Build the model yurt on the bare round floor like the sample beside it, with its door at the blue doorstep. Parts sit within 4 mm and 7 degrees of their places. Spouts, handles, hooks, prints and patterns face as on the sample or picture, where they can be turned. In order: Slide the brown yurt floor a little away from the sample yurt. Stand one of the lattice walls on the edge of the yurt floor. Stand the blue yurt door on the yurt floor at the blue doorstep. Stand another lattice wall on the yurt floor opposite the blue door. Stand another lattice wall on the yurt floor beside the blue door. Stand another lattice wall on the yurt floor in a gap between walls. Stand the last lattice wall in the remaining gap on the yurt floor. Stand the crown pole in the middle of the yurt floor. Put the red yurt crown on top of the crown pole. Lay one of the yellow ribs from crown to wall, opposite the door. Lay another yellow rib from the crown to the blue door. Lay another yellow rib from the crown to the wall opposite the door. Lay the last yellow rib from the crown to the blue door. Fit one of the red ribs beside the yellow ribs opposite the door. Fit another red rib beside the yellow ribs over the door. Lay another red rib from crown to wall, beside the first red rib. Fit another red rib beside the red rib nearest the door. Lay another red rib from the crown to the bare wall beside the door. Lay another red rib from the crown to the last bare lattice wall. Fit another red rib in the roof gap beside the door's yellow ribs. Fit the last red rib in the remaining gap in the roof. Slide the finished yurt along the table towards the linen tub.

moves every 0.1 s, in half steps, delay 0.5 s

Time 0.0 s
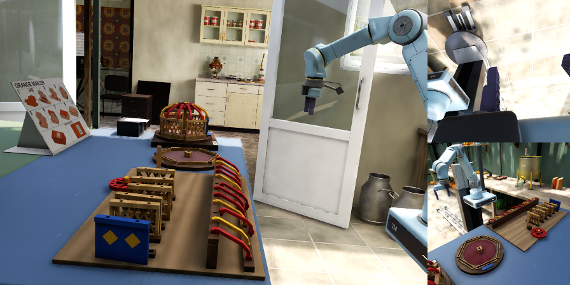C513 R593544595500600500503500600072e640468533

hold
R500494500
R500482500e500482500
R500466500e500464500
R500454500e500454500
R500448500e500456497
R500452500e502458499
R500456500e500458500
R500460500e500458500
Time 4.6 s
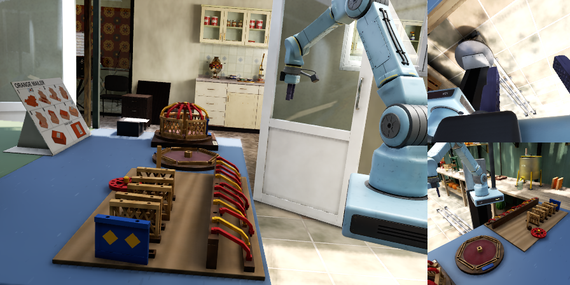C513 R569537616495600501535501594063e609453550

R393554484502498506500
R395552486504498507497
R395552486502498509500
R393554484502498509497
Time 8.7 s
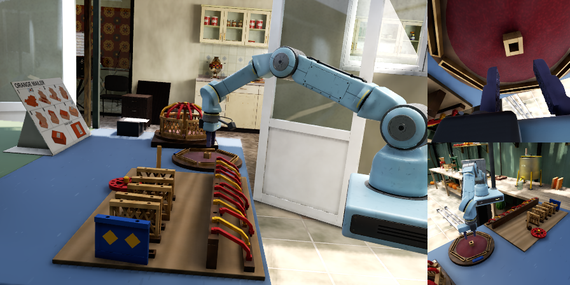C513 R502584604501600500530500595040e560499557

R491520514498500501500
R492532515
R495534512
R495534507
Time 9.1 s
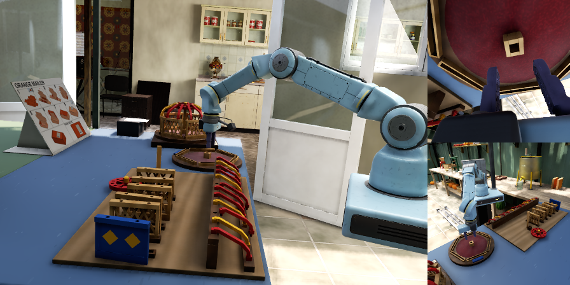C513 R502585604501600500530499595040e559500557

R498530504
R500520503
R500510503
hold
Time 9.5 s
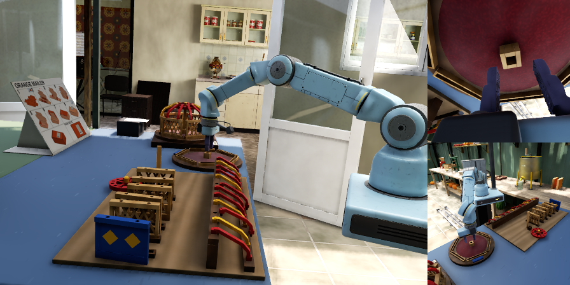C513 R500590607500600500530500595040e558505558

R500500500
R500500500500500500460
hold
hold
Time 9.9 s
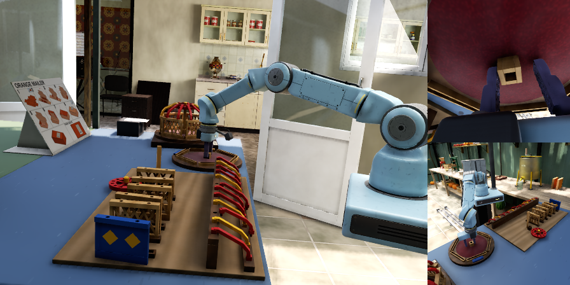C513 R500595608500600500530500595040e557511560

hold
hold
hold
hold
hold
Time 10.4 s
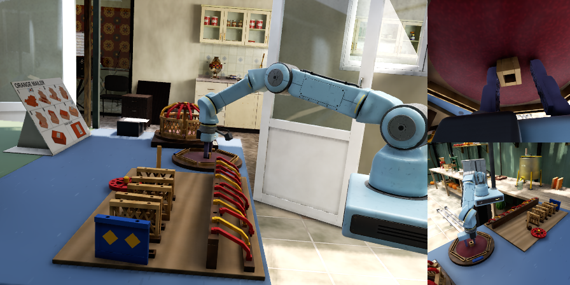C513 R500596608500600500530500595032e557512560

R502492499
R506486498
R520484493500496500500
R535488488500492500500
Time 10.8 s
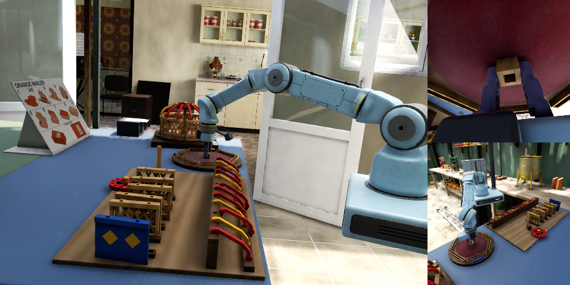C513 R500596608500600500530500595024e557512560

R544488486500492500500
R545490485502492499500
R539492487502492499500
R532498488500494500500
R522502494
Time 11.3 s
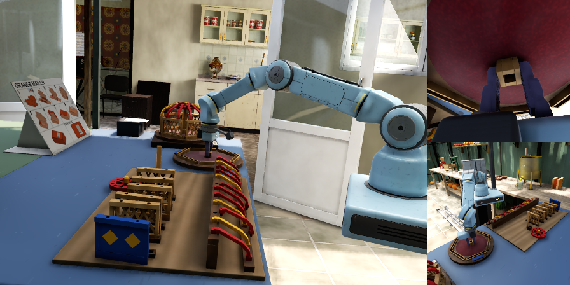C513 R502594607500600499529501596024e559508560

R510504496
R502506499502498499500
R500506500
R500502500500500500500
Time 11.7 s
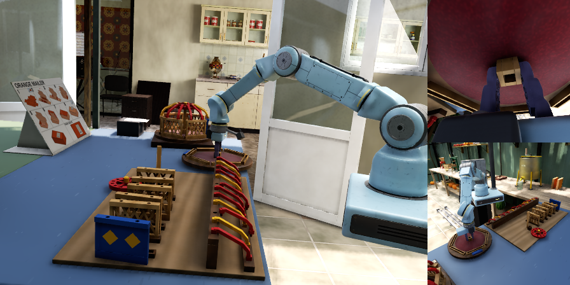C513 R511593604500600500522500597024e563497560

hold
hold
R502504499500500500510
R500504500500500500509
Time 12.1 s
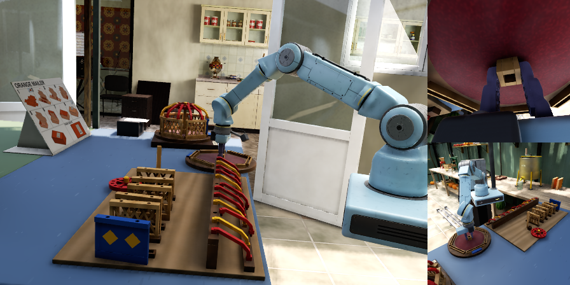C513 R514595603500600500520500598024e565496560

hold
R500500500
hold
hold
R500492497
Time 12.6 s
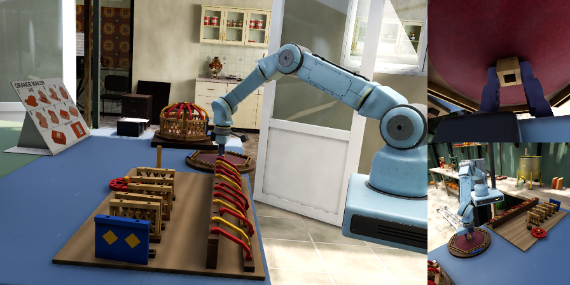C513 R514596603501600500520500598028e565496560

R499482496
R499464496
R496450493
R488450468e508460482
R476462436500498503500e499456469
R464472407500494503500e488454452
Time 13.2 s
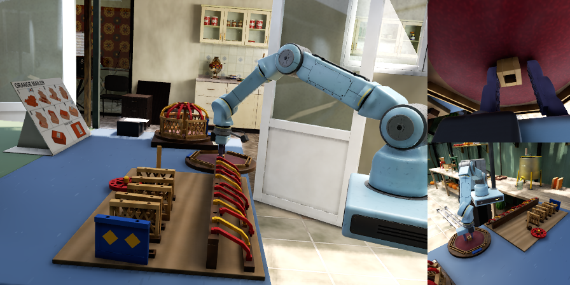C513 R514595603500600500521500598033e565496560

R458478391501494504497
R454482383501494504500
R456484382501496504500
R456486382501494504500
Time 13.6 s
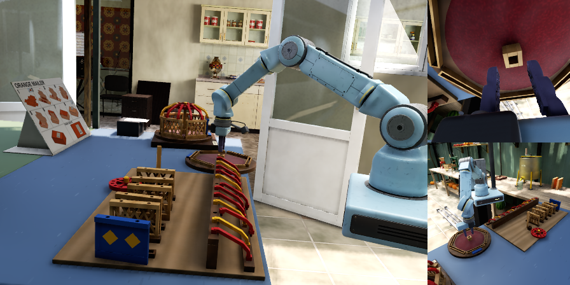C513 R512586599500600500521500598033e566489558

R456484382501494504500
R456484385500494503500
R454484383500494503500
R455484381501496504497
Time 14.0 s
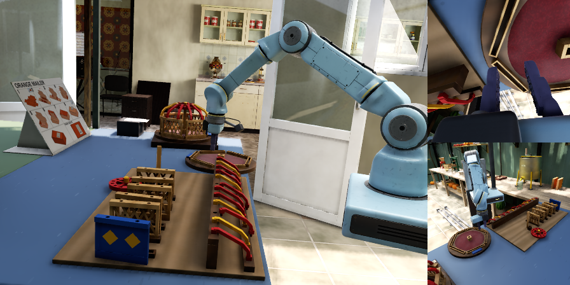C513 R504581577497600500517500599030e563480546

R455484381500496506500
R456484382500494506500
R453484382501494504500
R456484385500494503500
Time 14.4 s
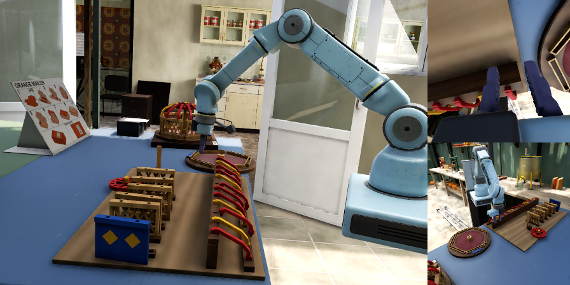C513 R494577551494600501513500599030e557474531

R458486391500496503500
R462490401501496504500
R468496414500496503500
R475502432500496503500
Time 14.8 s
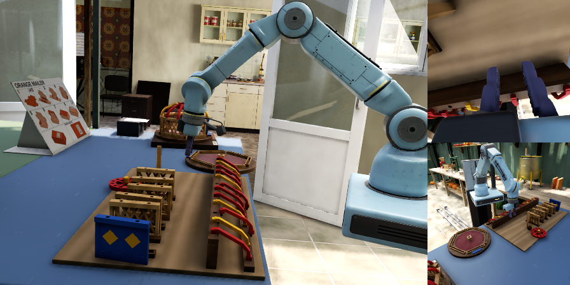C513 R484574525490600501509500600027e553472516

R482510455500498503500
R490512477
R496510493
R500504500
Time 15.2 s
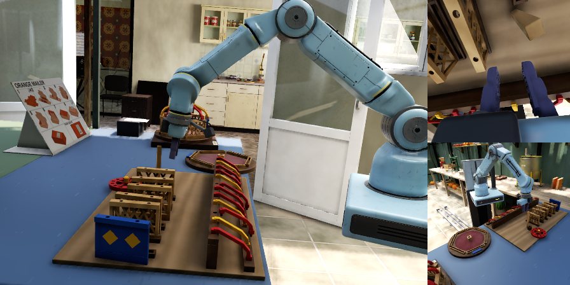C513 R475571502488599502505499600027e549473502

hold
hold
R495506510
R489512515
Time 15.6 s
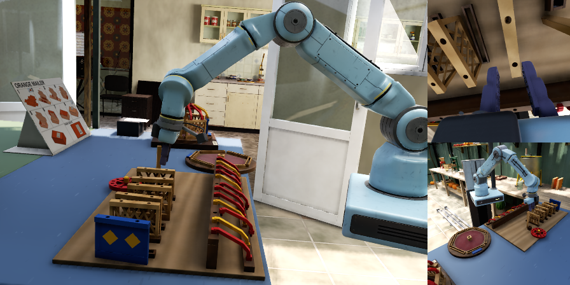C513 R471573491487599501504499600027e546476496

R489522518498498501500
R491526514
R495526510
R498524504
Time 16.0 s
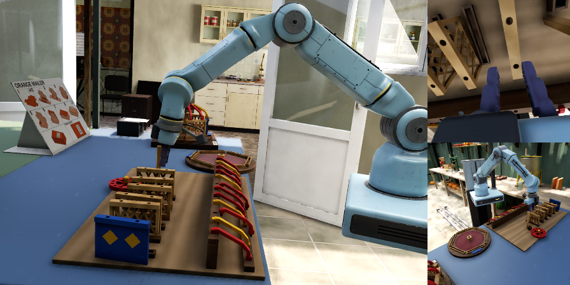C513 R471573491486599501504499600027e546476496

R500518503
R500510503
hold
hold
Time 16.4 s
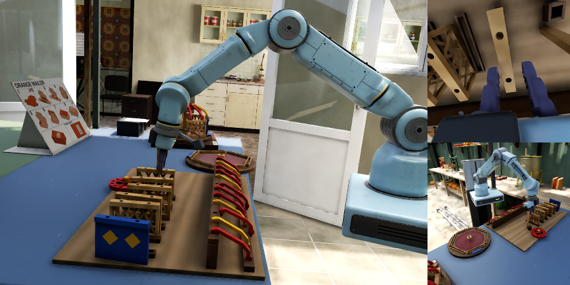C513 R468578494486599500503500600027e544480498

R502500499499500498473
hold
hold
hold
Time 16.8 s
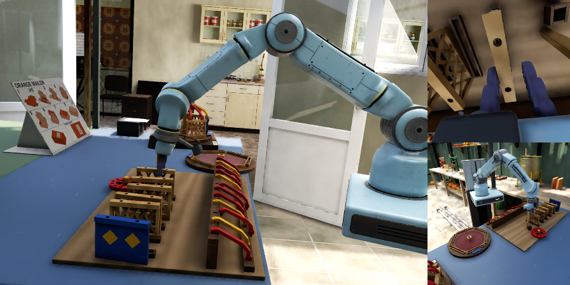C513 R468581495486599500503500600027e542482499

hold
hold
hold
hold
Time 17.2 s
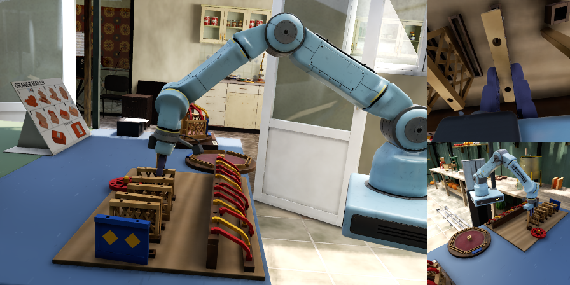C513 R469581495486599500503501600014e542482499

R500484500
R500462500
R500438500
R500420500
R501400502
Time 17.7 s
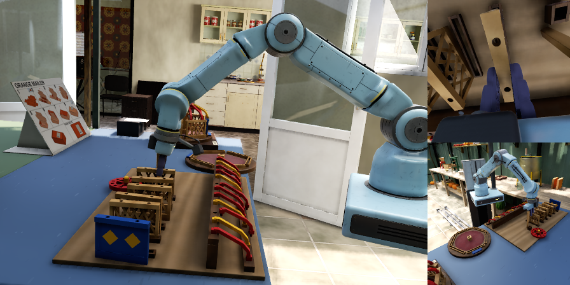C513 R469581495486599500503500600014e542482499

R502388506500502500500
R508390525500506500500
R516402549500512500500
R527444580500518500500
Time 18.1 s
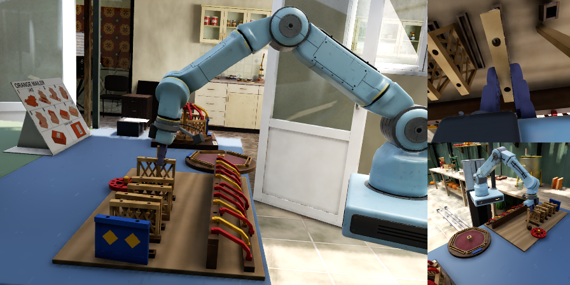C513 R469572495486599500503501600014e545479499

R534486603500522500500
R535520613499524498500
R535534613502526499500
R533542609502526499500
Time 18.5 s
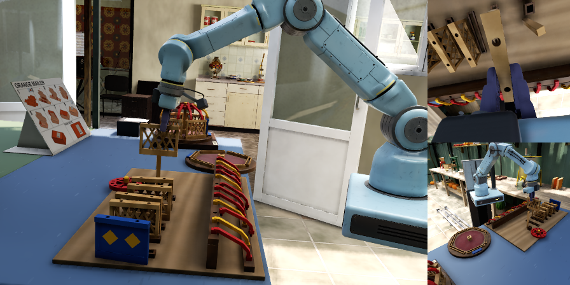C513 R470548498486599501506500600014e552468499

R535542607500526500500
R536542612500526500500
R535540607500524500500
R535540610500524500500
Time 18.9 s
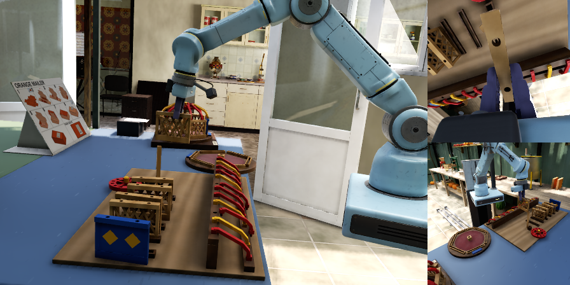C513 R477546520487599503523501597014e558463507

R535540607500524500500
R534540606500524500500
R533540602500524500500
R529536589502520499500
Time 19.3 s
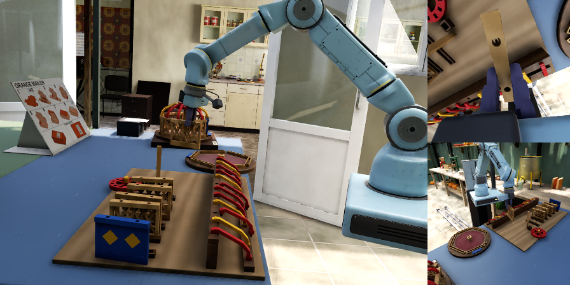C513 R484555544488599505541500591014e559465517

R523532573503516500500e504528544
R517532554501512502500e503524537
R512528538500508500500
R504520517500504500500
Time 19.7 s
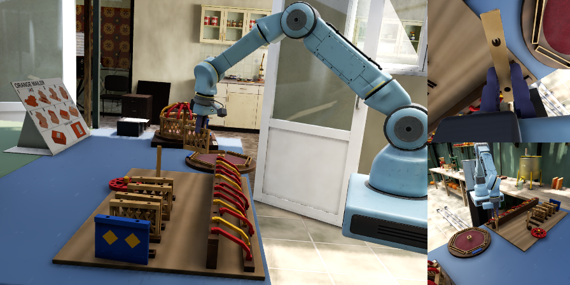C513 R492564567489599507557500582014e560470529

R502512506500502500500
R501506502
hold
hold
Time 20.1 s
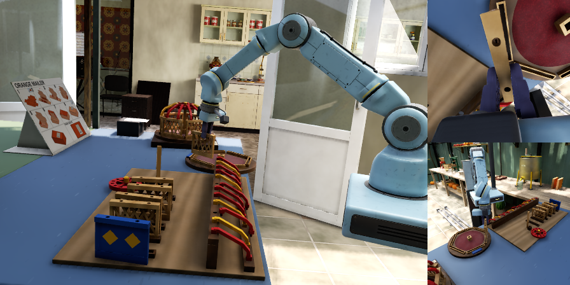C513 R497572582490599509566500575014e560476538

hold
R500502497
R500506497
R499510496502500499500
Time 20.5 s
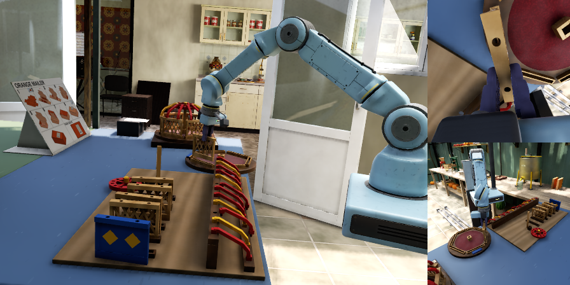C513 R497574583490599509567500574014e559478540

R499510498
R499510498
R501510502
R500512500
R500512500
R500514500
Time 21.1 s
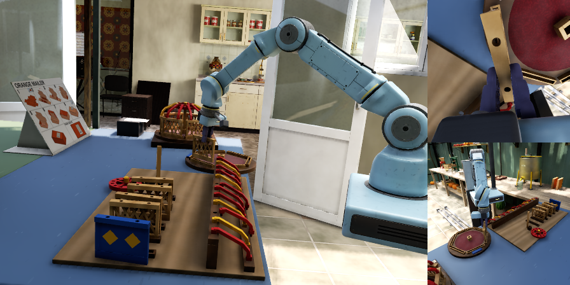C513 R497575583490599509567500574014e559479540

R500512500
R500508500
hold
hold
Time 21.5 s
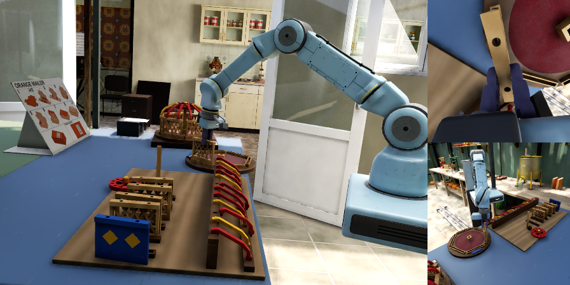C513 R497578583491599510567499574014e558480540

R500502500500500500510
R500502500500500500508
hold
hold
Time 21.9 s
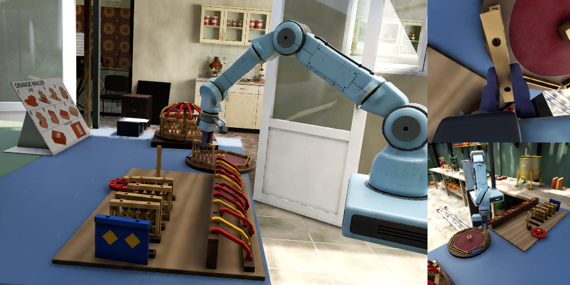C513 R497580583491599510567499574014e557481540

hold
hold
R497492497
R496480495
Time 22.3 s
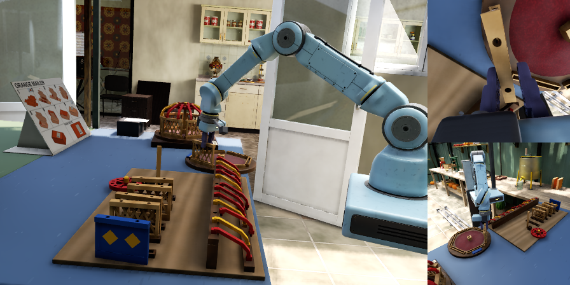C513 R497580583491599510567499574022e557481540

R497464497
R499454493
R495460464500498500500
R489472430501494502500
R483486398503490503500
R481494381503488503500
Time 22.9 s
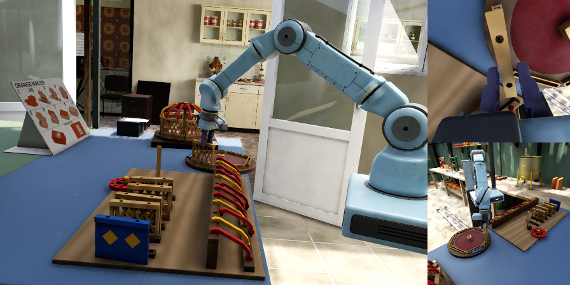C513 R497577582491599510567499574022e557480539

R481500371503486503500
R482502373503488503500
R482502373503488503500
R481500371503488503500
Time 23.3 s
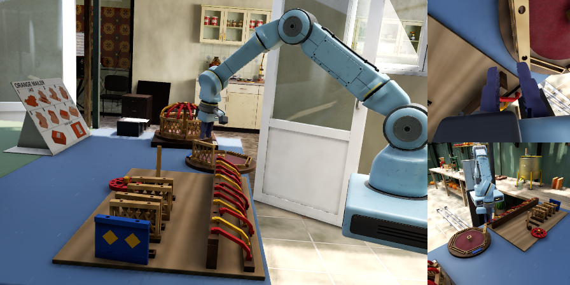C513 R495569569489599510564499577022e559472530

R481500374501488504500
R481502374501486504500
R481502371501486504500
R479500372503488503500
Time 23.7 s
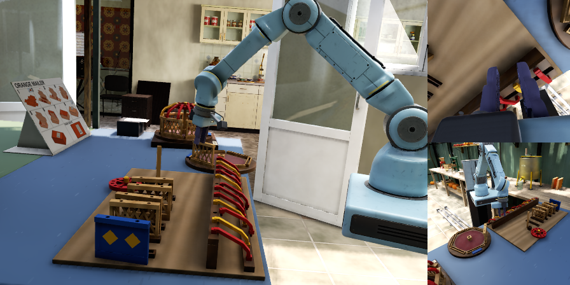C513 R491569544486598511557499582022e558467518

R481500371503488503500
R482502375501488504503
R481502371501486504500
R481502374501488504500
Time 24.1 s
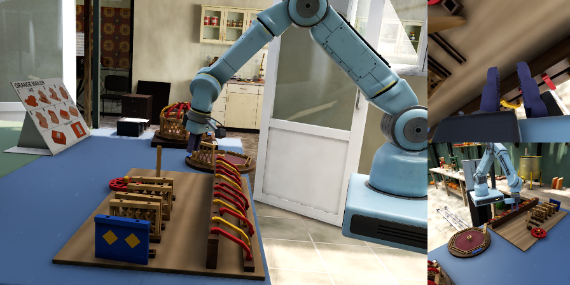C513 R487570517482598511549499587022e556464502

R481502371501488504500
R481500374501488504500
R481500371501486504500
R482500370501486504500
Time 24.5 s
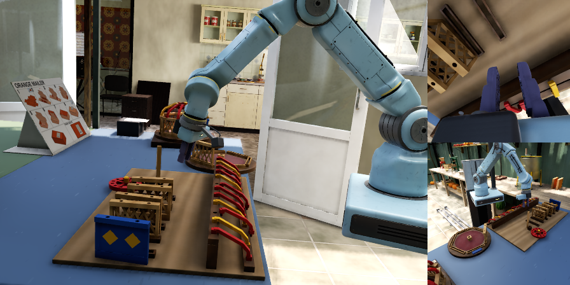C513 R483570489478597511541499591025e555465485

R482500373501488504500
R481500374501488504500
R481502374501488504500
R481502381500488506500
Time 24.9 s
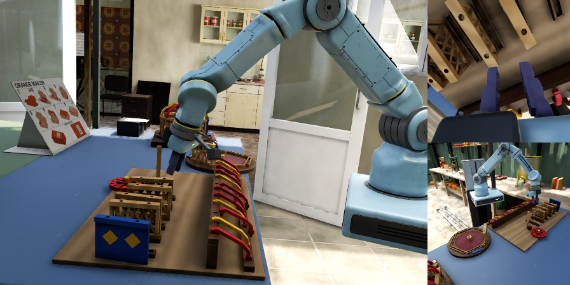C513 R478570461474596510532499595025e555468469

R483504393498488504500
R487508408500490503500
R491514431500494503500
R494518450500496503500
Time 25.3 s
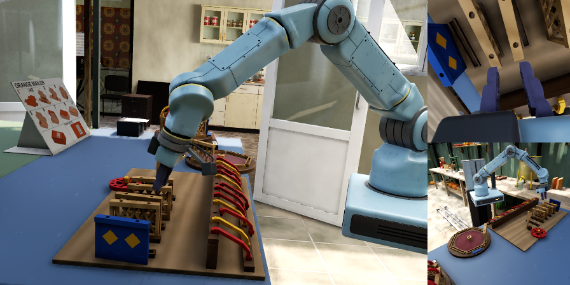C513 R474570429470595508522498598025e555479451

R495514476
R498510491
hold
R501502502
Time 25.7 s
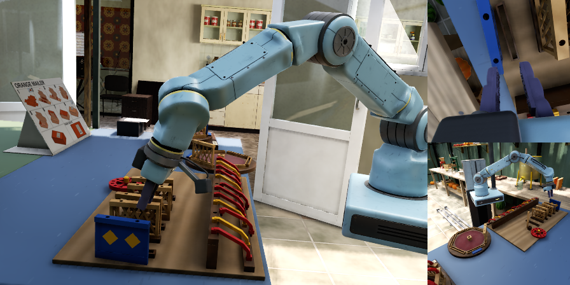C513 R471571411467594506515499599025e554487443

hold
hold
R494502508
R489506518500502500500
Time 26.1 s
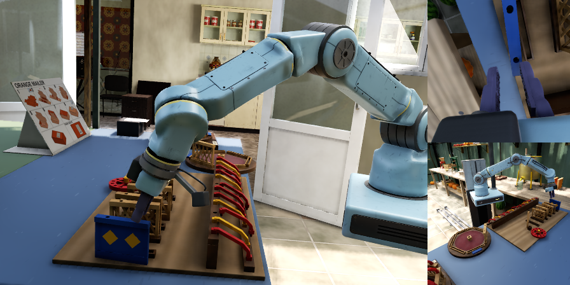C513 R470574406466594505514499599025e553492439

R487516519499504498500
R490522516
R495526510500502500500
R500524506
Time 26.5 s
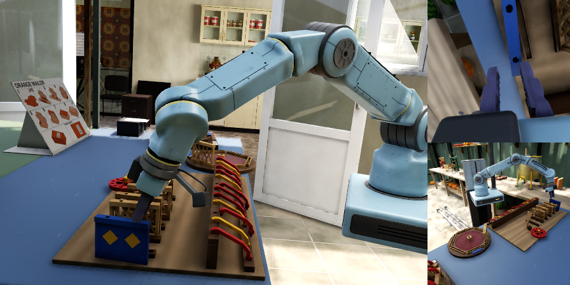C513 R470574406466594505514499599025e553492439

R501518502
R500510503
hold
hold
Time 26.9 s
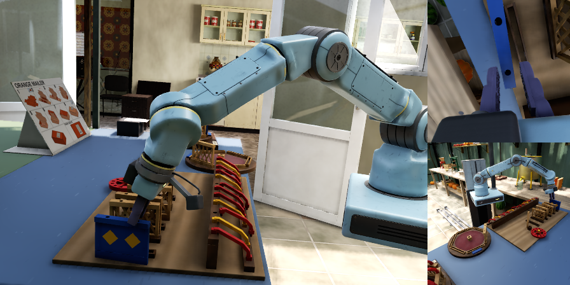C513 R468578410467594506516500599025e551494441

R500498500500500500475
hold
hold
hold
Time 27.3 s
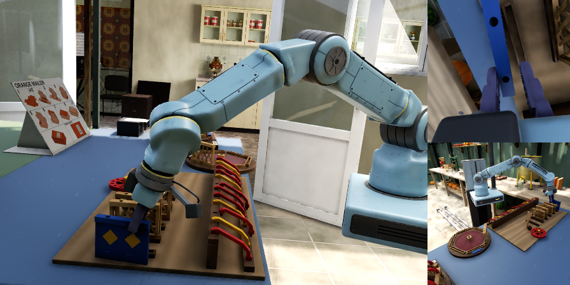C513 R468581410467594506516500599025e550496440

hold
hold
hold
hold
R502484499
